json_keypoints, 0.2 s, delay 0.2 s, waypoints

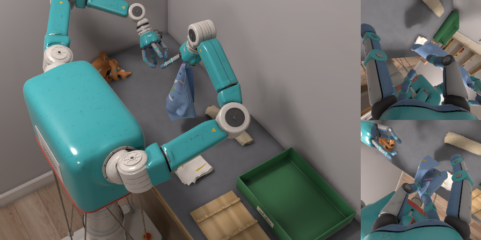R 416 24 409, 1 39 -92, -31 -87 -37, 0, tips 0 -4 124, 76 0 122, 0 6 128, -85 0 118. L 426 220 262, 0 -76 -65, 98 -14 17, 36, tips 0 24 123, 95 0 110, 0 -24 123, -96 0 108. Base. Camera -270 -937 1484, 37 53 -76, 83 -55 2
{"right": {"points": [414.8, -22.8, 519.3, 419.4, 32.7, 412.6, 413.2, 15.2, 405.1], "thumb": [0.0, -4.1, 124.1], "index": [75.6, 0.0, 121.7], "middle": [0.0, 5.6, 127.6], "ring": [-84.6, 0.0, 117.8]}, "left": {"points": [426.1, 311.8, 339.8, 453.4, 216.3, 267.0, 399.3, 224.1, 257.6], "thumb": [0.0, 24.4, 123.4], "index": [94.8, 0.0, 109.8], "middle": [0.0, -24.5, 122.9], "ring": [-96.1, 0.0, 108.5]}, "base": [0.0, 0.0, 0.000]}

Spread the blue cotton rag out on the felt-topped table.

{"right": {"points": [415.8, -32.9, 517.3, 417.8, 27.4, 413.1, 417.2, 9.3, 404.5], "thumb": [0.0, 15.7, 110.8], "index": [76.7, 0.0, 121.4], "middle": [0.0, -28.9, 105.1], "ring": [-85.4, 0.0, 117.3]}, "left": {"points": [428.6, 307.6, 322.6, 455.6, 209.0, 253.8, 400.4, 214.7, 246.7], "thumb": [0.0, 25.0, 123.2], "index": [96.9, 0.0, 107.8], "middle": [0.0, -25.7, 123.6], "ring": [-96.7, 0.0, 108.9]}, "base": [0.0, 0.0, -0.001]}
